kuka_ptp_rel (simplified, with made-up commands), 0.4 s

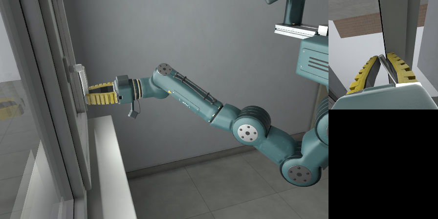R joints -44 24 86 10 63 -51 122, 390 554 1319, 5 100 1, -99 5 -13, 17. Torso joints 351. Base. Camera -388 535 1616, 87 -25 -43, -30 -95 -6

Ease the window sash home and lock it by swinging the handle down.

PTP_REL {A1 -2.68, A2 -7.03, A3 9.07, A4 -2.61, A5 -1.48, A6 2.28, A7 16.48}
GRIP(7.0)
